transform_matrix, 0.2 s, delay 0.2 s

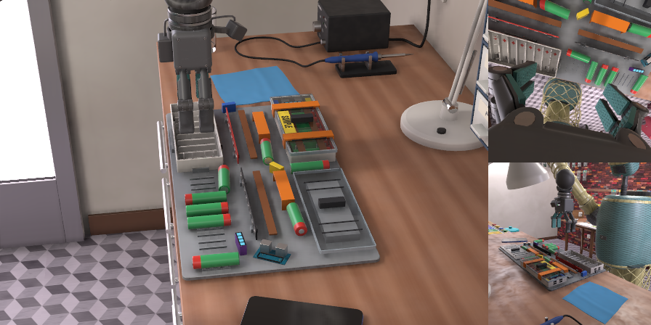R 599 97 134, 0 0 -100, 3 -100 0, 109. Camera 618 -1033 713, 4 86 -51, 100 -6 -2
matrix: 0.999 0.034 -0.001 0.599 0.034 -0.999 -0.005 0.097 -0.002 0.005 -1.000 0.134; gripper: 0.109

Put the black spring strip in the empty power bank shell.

matrix: 0.883 -0.470 -0.004 0.624 -0.470 -0.883 -0.003 0.069 -0.002 0.005 -1.000 0.116; gripper: 0.028
